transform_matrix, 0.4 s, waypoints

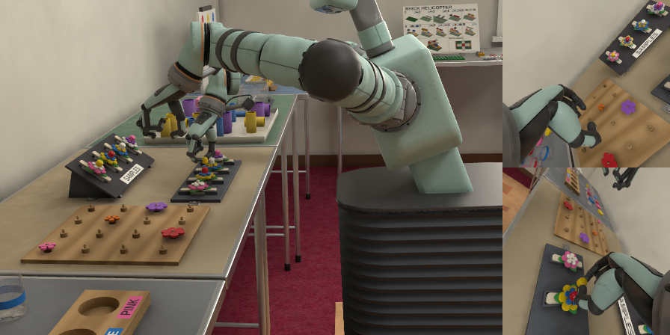R 532 83 61, 0 -1 -100, 58 82 -1, 4, tips 15 27 90, 15 48 92, 6 38 53. L 549 316 172, 0 0 -100, -100 1 0, 16, tips 14 -20 91, 14 -59 91, 6 -36 63. Base. Camera 205 1478 453, 15 -95 -28, -99 -14 -4
right matrix: -0.817 0.577 -0.004 0.532 0.577 0.817 -0.010 0.083 -0.003 -0.011 -1.000 0.061; gripper: 0.004; thumb: 0.015 0.027 0.090; index: 0.015 0.048 0.092; middle: 0.006 0.038 0.053
left matrix: -0.007 -1.000 -0.003 0.549 -1.000 0.007 -0.004 0.316 0.004 0.003 -1.000 0.172; gripper: 0.016; thumb: 0.014 -0.020 0.091; index: 0.014 -0.059 0.091; middle: 0.006 -0.036 0.063
base: 0.000 0.000 0.000

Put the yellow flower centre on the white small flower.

right matrix: -0.817 0.577 0.000 0.534 0.577 0.817 -0.001 0.145 -0.001 -0.001 -1.000 0.054; gripper: 0.000; thumb: 0.016 0.035 0.087; index: 0.017 0.041 0.087
left matrix: -0.008 -1.000 -0.002 0.549 -1.000 0.008 -0.004 0.316 0.004 0.002 -1.000 0.172; index: 0.014 -0.059 0.092; middle: 0.006 -0.036 0.062
